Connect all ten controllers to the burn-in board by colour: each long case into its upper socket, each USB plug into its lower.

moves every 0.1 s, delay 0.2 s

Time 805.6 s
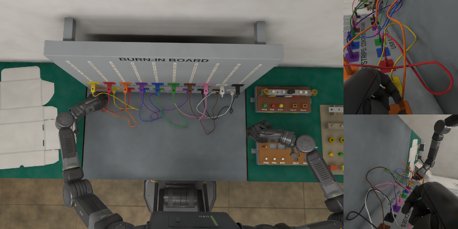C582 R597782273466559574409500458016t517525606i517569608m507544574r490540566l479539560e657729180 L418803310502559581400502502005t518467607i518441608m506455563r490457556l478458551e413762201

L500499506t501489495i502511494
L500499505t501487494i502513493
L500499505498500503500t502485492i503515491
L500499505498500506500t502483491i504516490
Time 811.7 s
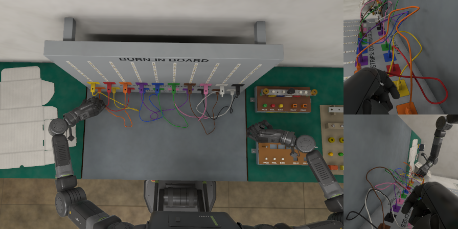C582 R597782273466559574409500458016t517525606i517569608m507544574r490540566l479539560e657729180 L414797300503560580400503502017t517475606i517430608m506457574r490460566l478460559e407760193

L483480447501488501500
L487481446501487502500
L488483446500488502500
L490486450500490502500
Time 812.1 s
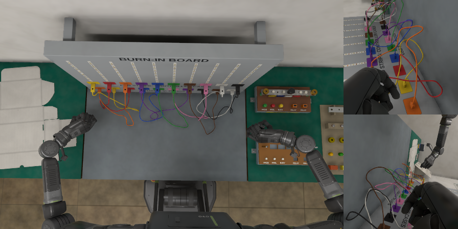C582 R596782273466559574409500458016t517525606i517569608m507544574r490540566l479539560e657729180 L406789280492559580401502489017t517475606i517430608m506457574r490460566l479461560e400754170

L491489459500492501500e510493455
L493493471500495500500
L496497485499497500500
hold
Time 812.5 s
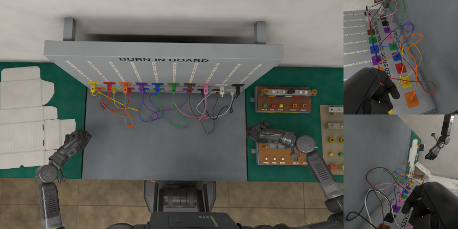C582 R597782272466559574409500458016t517525606i517569608m507544574r490540566l479539560e657729180 L402784261481559579403500476017t517475606i517430608m506457574r490460566l479461560e402750147

hold
hold
L500500501
hold
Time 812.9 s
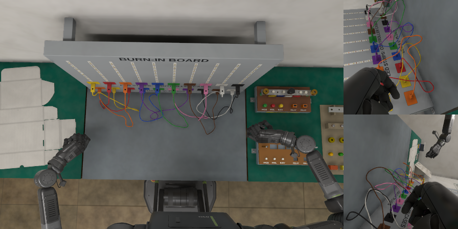C582 R597782273466559574409500458016t517525606i517569608m507544574r490540566l479539560e657729180 L401783259479559578403500474017t517475606i517430608m506457574r490460566l479461560e404749143

hold
hold
hold
hold
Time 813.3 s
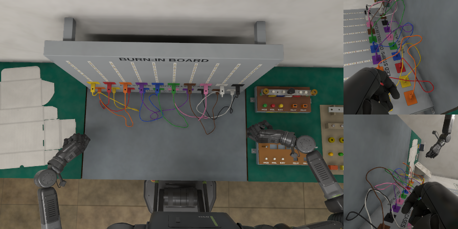C582 R597782273466559574409500458016t517525606i517569608m507544574r490540566l479539560e657729180 L401783259479559578403500474017t517475606i517430608m506457574r490460566l479461560e404749143

hold
hold
hold
hold
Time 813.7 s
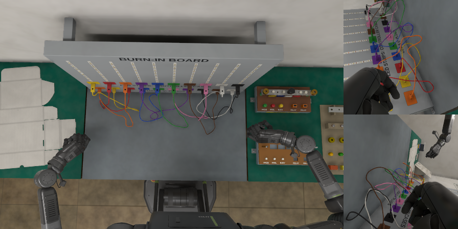C582 R597782273466559574409500458016t517525606i517569608m507544574r490540566l479539560e657729180 L401783259479559578403500474017t517475606i517430608m506457574r490460566l479461560e404749143

done
